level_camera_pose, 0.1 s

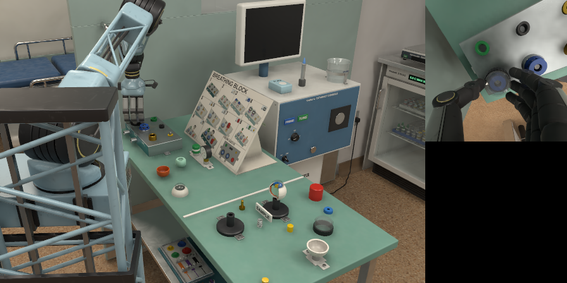R -331 704 1660, 0 100 0, 5 0 -100, 50, tips 0 -35 175, 30 34 177, 0 38 178, -30 34 177. Base. Camera 790, 0 45 89, 100 0 0
R417676665500600500505500400050t500500500i500500500m500500500r500500500 B500500500

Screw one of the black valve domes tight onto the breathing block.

R417676665500600501496501400034t500513496i500495499m500491498r500495499
